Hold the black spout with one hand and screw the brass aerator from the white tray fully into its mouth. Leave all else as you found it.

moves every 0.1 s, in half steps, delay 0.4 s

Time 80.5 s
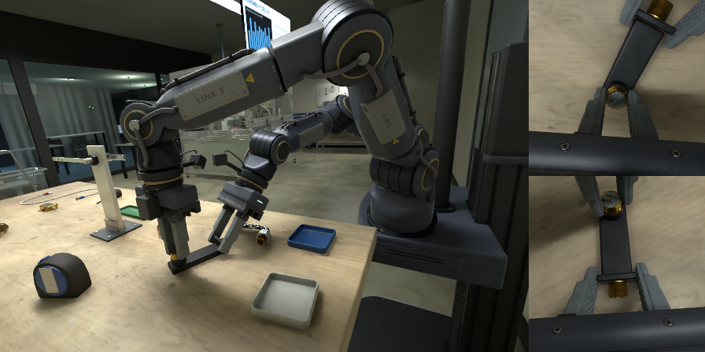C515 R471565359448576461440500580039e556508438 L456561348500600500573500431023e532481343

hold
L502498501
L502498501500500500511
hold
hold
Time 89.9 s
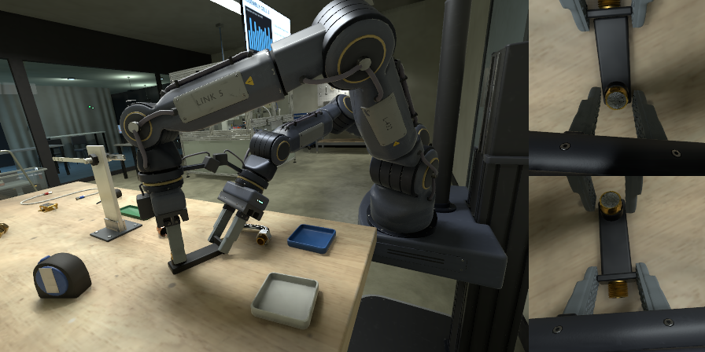C515 R471565359448576461440500580039e556508438 L456562348500600500547500412034e532482342

L502496501500392500500
L502498501500390500500
L502498501500390500500
L503498502500390500500
L503496499500388500500e497496510
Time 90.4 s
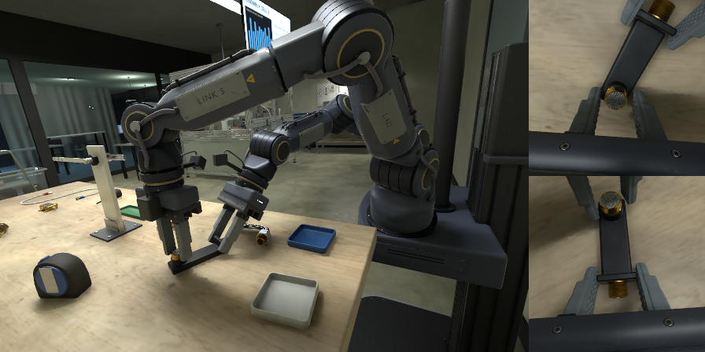C515 R471565359448576461440500580039e556508438 L456562348500600500594500466034e531480345

L503498499500390500500
L502498501500390500500
L503498502498388499500
L503498502500388500500
L502498501499388502500
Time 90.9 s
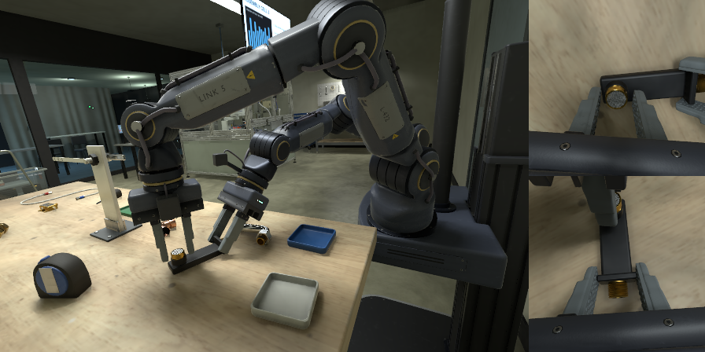C515 R471565359448576461440500580039e556508438 L456562348500600500585500553034e531478348

L502496501500390500500
L502496501500388500500e495498509
L503498499500388500500
L504498500500390500500
L503498502500388500500
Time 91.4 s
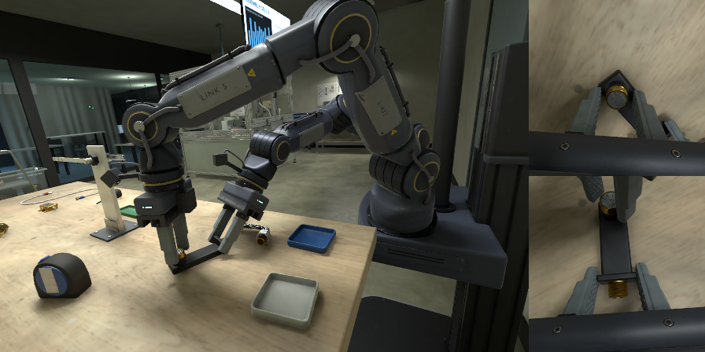C515 R471565359448576461440500580039e556508438 L456562348500600500501500600034e530476352

L502498501500390500500
L502498501500386500500
L502498501499388502500
L503498499499388502500
L503496499500388500500e495500509
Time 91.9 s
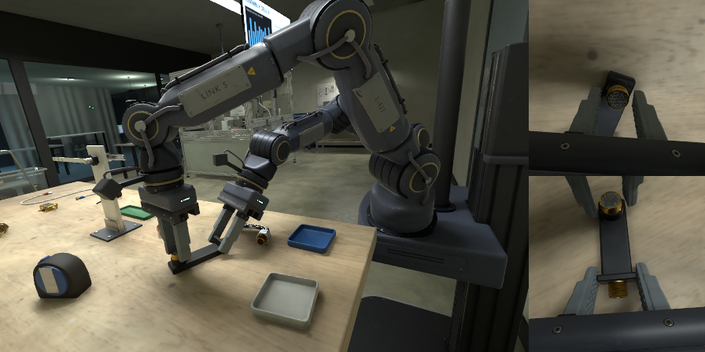C515 R471565359448576461440500580039e556508438 L456562348501600500411500545034e529474357

L502496501500390500500
L502498501500388500500
L503498502500390500500
L503498502500394500500
L502498501500410500500
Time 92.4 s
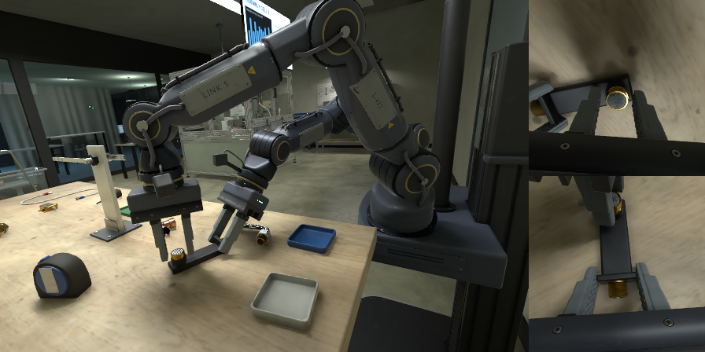C515 R471565359448576461440500580039e556508438 L456562348500600500415500448034e528473360

L503498499500432500500
L503498499499462502500
hold
hold
L502498501500500500479
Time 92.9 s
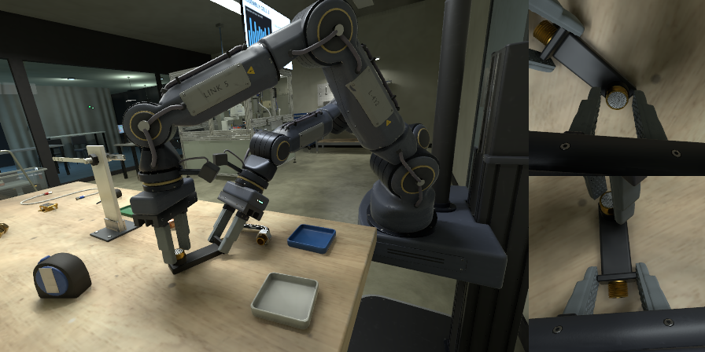C515 R471565359448576461440500580039e556508438 L456562348500600500483501401034e527473364

hold
hold
hold
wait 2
L504496500500506500500
L504496500500526500500
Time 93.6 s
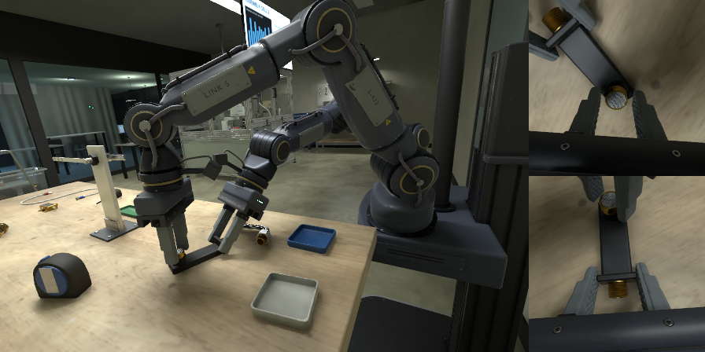C515 R471565359448576461440500580039e556508438 L456562348500600500490500400024e527473365

L504496500500550500500
L502498501500578500500
L502498501500600500500e503508479
L502498501500610500500
L503498499500610500500
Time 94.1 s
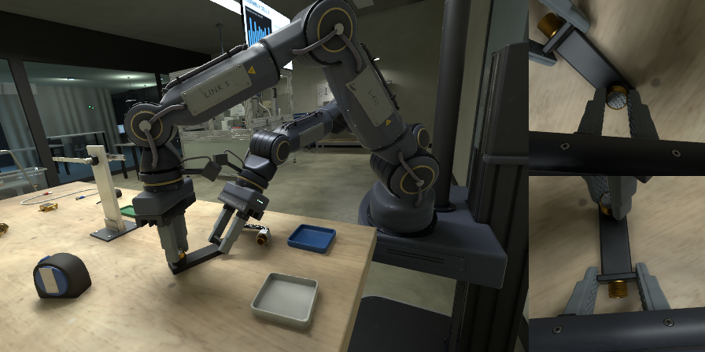C515 R471565359448576461440500580039e556508438 L456562348500600500472500404023e527473364

L503498499500610500500
L503498499500612500500
L502498501500612500500
L502498501500610500500
L503498502500610500500
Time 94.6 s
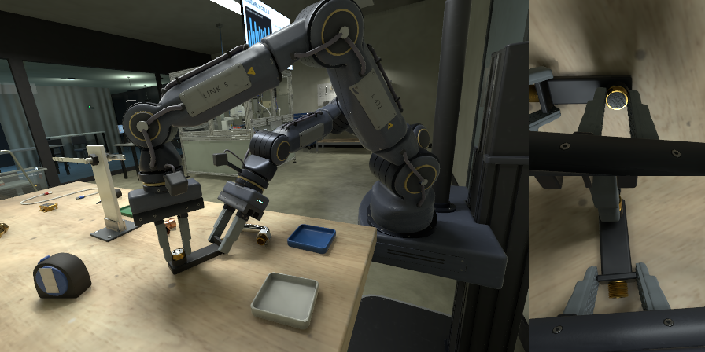C515 R471565359448576461440500580039e556508438 L456562348500600500409500458023e528474360

L504498500500610500500
L504498500500612500500e503508479
L502498501500612500500
L502498501500612500500
L502498501500612500500
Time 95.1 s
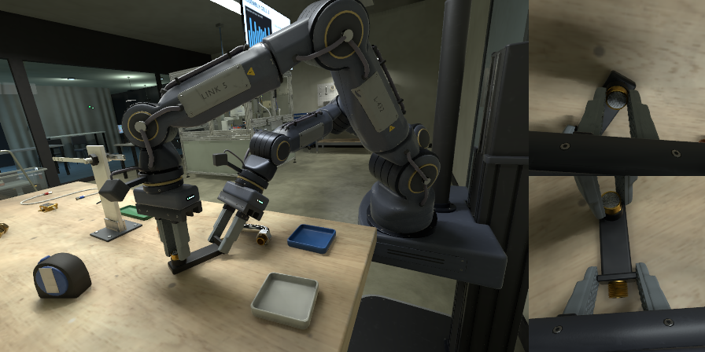C515 R471565359448576461440500580039e556508438 L456562348500600500416500554023e529475357

L503498502500610500500
L504498500500612500500
L503498499500610500500
L503498499500612500500e501512478
L502498501500612500500
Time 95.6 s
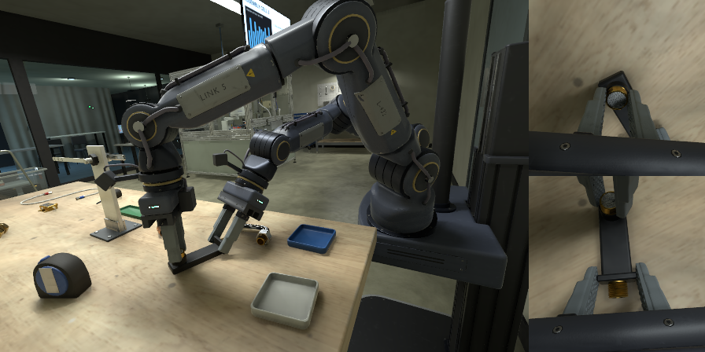C515 R471565359448576461440500580039e556508438 L456562348500600500513500599023e530476352

L502498501500610500500
L503498502500610500500
L503498502500612500500
L503498502500612500500
L502498501500610500500
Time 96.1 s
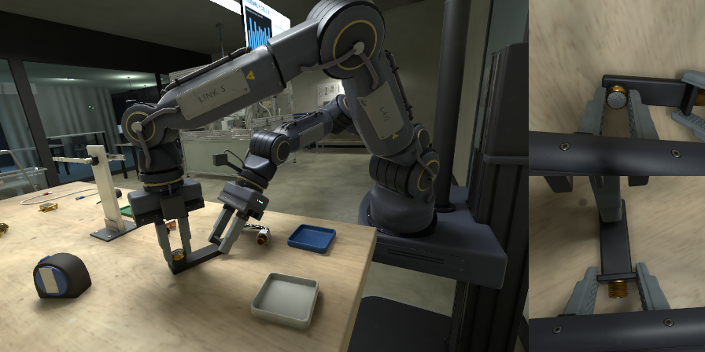C515 R471565359448576461440500580039e556508438 L456562348500600500586500551023e531478348

L503498499501612498500e500516477
L503498499500610500500
L503498499500590500500
L503498502500568500500
L503498502500538500500
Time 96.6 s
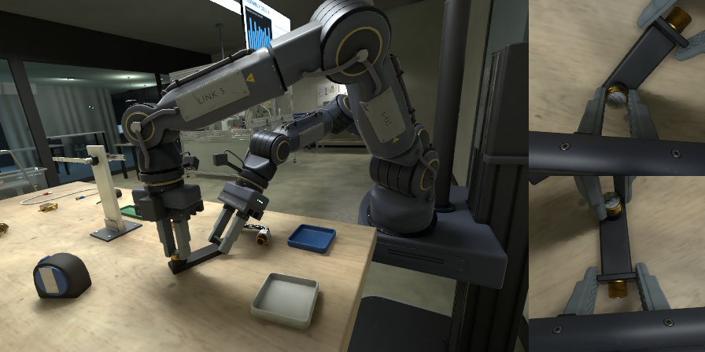C515 R471565359448576461440501580039e556508438 L456562348500600500584500446023e531481344

hold
hold
hold
hold
L503498499500500500511
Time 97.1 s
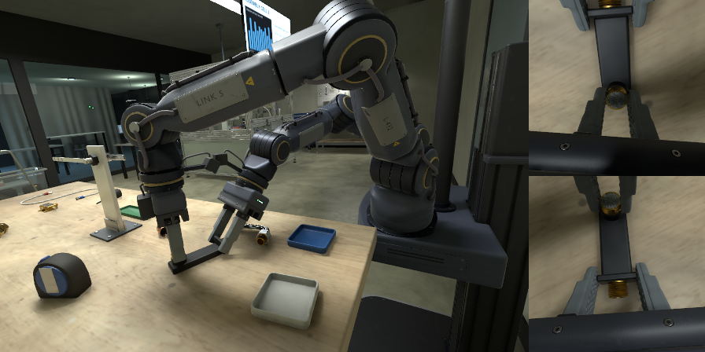C515 R471565359448576461440500580039e556508438 L456562348500600500546500411023e532482341

hold
hold
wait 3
L502498501500496500500
L502498501500474500500
L503498502500448500500
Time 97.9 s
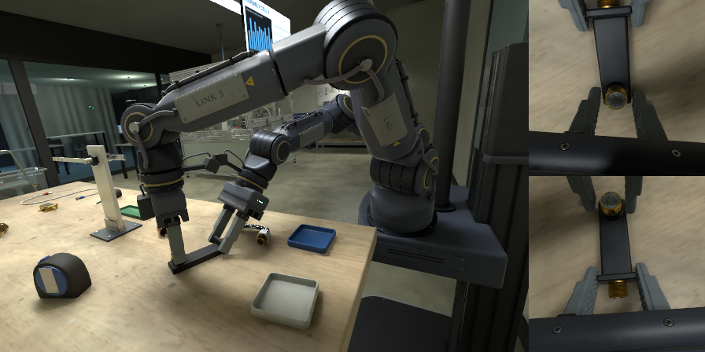C515 R471565359448576461440500580039e556508438 L456562348500600500546500411034e532482341

L503496502500420500500
L502496501500398500500
L502496501499388502500
L502498501499384502500e497496512
L503498499500386500500
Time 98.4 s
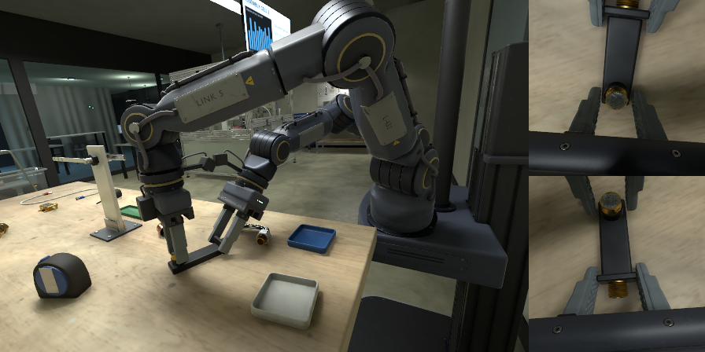C515 R471565359448576461440500580039e556508438 L456562348500600500567500426034e531481342

L502498501500384500500
L502496501500384500500
L503498502500386500500
L503498499500384500500
L503498499500386500500
